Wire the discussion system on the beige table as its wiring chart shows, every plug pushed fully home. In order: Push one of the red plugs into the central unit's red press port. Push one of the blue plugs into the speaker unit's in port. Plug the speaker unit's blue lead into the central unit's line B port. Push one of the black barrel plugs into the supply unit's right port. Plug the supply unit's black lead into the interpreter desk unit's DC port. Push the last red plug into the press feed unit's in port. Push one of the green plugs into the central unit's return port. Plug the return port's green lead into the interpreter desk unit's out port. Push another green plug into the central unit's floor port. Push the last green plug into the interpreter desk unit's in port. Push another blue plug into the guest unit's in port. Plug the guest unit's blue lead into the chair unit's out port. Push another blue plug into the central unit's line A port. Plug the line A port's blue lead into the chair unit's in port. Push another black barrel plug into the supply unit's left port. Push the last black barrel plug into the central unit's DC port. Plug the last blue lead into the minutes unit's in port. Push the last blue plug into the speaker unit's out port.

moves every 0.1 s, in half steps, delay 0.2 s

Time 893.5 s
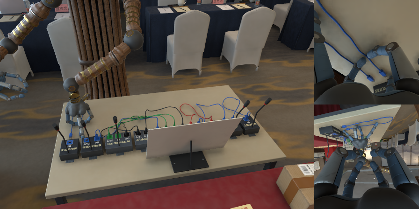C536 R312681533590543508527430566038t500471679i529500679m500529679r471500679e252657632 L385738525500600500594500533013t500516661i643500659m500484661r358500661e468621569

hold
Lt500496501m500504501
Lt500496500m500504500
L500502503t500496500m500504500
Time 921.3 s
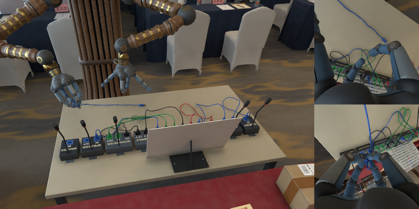C536 R389691513544584469562446443006t500488678i514501679m499514678r485499678e264627576 L452697558500600500515500599024t500522663i646500658m500478663r354500658e541599605

R497506465507530521500
R497512462507530521500 L500498503
R496518456505530519500
R496524453504530521500e570490453
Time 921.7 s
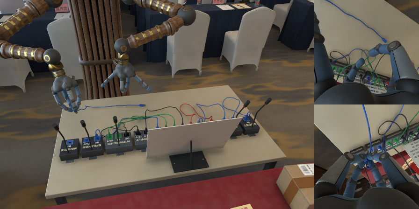C536 R387693505523591467554459426006t500488678i514501679m499514678r485499678e275623564 L452697558500600500515500599024t500522663i646500658m500478663r354500658e541599605

R496528451501530521500e574490454
R497530449501530521500e579496458
R497532449500530520500e581498462
R497532452498530519500
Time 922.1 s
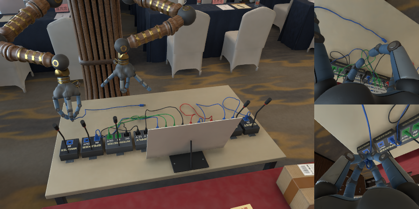C536 R385699493502594467541469414006t500488678i514501679m499514678r485499678e290622555 L452697558500600500515500599024t500522663i646500658m500478663r354500658e541599605

R498534458498528519500
R500536464497518513500
R502534468
R499522479
